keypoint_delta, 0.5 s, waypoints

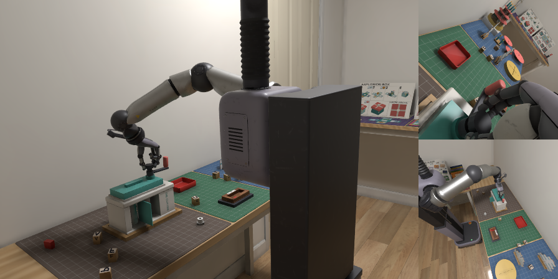R -229 357 1146, 0 100 0, 70 0 71, 27, tips 13 17 105, 20 57 106, 5 55 106, -9 34 55. Base. Camera 552, -1 23 97, 100 5 0

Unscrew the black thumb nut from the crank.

R499500501544499506455499494t500510499i500494499m500497498r500500500 B500500500
